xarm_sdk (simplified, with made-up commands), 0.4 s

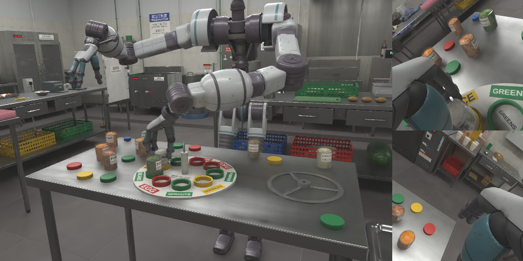R 618 -520 328, 0 0 -100, 100 0 0, 119, tips 21 -14 152, 30 130 154, 6 130 155. L 700 -132 70, 1 0 -100, 21 98 0, 49, tips 22 -21 153, 30 -90 154, 6 -90 155. Base. Camera 1666 423 445, -89 -37 -25, -38 92 -3
right.set_servo_cartesian([617.5, -520.3, 327.8, -180.0, 0.0, 90.0])
right.set_gripper_position(850)
right.move_thumb(21.3, -13.6, 151.9)
right.move_index(30.0, 129.6, 153.6)
right.move_middle(5.7, 130.3, 154.5)
left.set_servo_cartesian([699.7, -132.3, 69.7, -180.0, 0.4, 168.1])
left.set_gripper_position(348)
left.move_thumb(21.6, -20.7, 153.2)
left.move_index(30.0, -90.0, 154.5)
left.move_middle(5.6, -89.6, 154.6)
base.move(0.0, 0.0, 0.0)

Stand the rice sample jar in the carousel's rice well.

right.set_servo_cartesian([617.8, -520.2, 328.2, -180.0, 0.0, 90.0])
left.set_servo_cartesian([699.0, -131.2, 77.5, -180.1, 0.4, 168.0])
left.set_gripper_position(451)
left.move_thumb(21.5, -12.9, 152.9)
left.move_index(30.1, -99.5, 154.5)
left.move_middle(5.5, -100.1, 154.6)
base.move(0.0, 0.1, 0.0)
